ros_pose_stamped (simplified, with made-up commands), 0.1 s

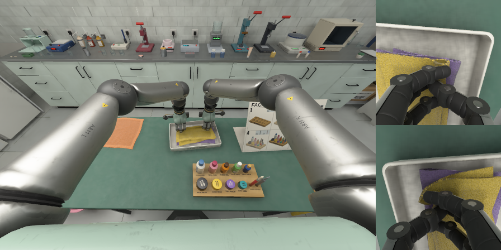R 653 -136 45, -1 1 -100, -100 -9 1, 0, tips 0 2 141, 23 -10 139, 0 12 149, -23 -4 143. L 639 32 48, -2 0 -100, 100 9 -2, 0, tips 0 -4 139, 23 6 140, 0 -15 150, -23 4 142. Base. Camera 135 -2 686, 64 -2 -77, -2 -100 0
right_pose: {position: {x: 0.6532, y: -0.1363, z: 0.0448}, orientation: {x: 0.739, y: -0.673, z: -0.008, w: 0.002}}
right_gripper: {position: 0.0000}
right_thumb: {thumb_x: 0.0000, thumb_y: 0.0023, thumb_z: 0.1407}
right_index: {index_x: 0.0230, index_y: -0.0095, index_z: 0.1394}
right_middle: {middle_x: 0.0000, middle_y: 0.0124, middle_z: 0.1490}
right_ring: {ring_x: -0.0230, ring_y: -0.0039, ring_z: 0.1426}
left_pose: {position: {x: 0.6393, y: 0.0321, z: 0.0480}, orientation: {x: -0.676, y: -0.737, z: 0.008, w: 0.006}}
left_gripper: {position: 0.0000}
left_thumb: {thumb_x: 0.0000, thumb_y: -0.0038, thumb_z: 0.1392}
left_index: {index_x: 0.0230, index_y: 0.0064, index_z: 0.1400}
left_middle: {middle_x: 0.0000, middle_y: -0.0152, middle_z: 0.1496}
left_ring: {ring_x: -0.0230, ring_y: 0.0036, ring_z: 0.1423}
base: {forward: 0.0000, left: 0.0000, turn_left: 0.000}

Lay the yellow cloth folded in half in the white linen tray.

right_pose: {position: {x: 0.6600, y: -0.1346, z: 0.0397}, orientation: {x: 0.739, y: -0.674, z: -0.005, w: 0.002}}
right_thumb: {thumb_x: 0.0000, thumb_y: 0.0211, thumb_z: 0.1273}
right_index: {index_x: 0.0230, index_y: -0.0098, index_z: 0.1393}
right_middle: {middle_x: 0.0000, middle_y: -0.0116, middle_z: 0.1375}
right_ring: {ring_x: -0.0230, ring_y: -0.0103, ring_z: 0.1384}
left_pose: {position: {x: 0.6464, y: 0.0331, z: 0.0430}, orientation: {x: -0.676, y: -0.737, z: 0.005, w: 0.005}}
left_thumb: {thumb_x: 0.0000, thumb_y: -0.0204, thumb_z: 0.1274}
left_index: {index_x: 0.0230, index_y: 0.0057, index_z: 0.1400}
left_middle: {middle_x: 0.0000, middle_y: 0.0117, middle_z: 0.1376}
left_ring: {ring_x: -0.0230, ring_y: 0.0091, ring_z: 0.1388}
base: {forward: 0.0000, left: 0.0002, turn_left: 0.000}
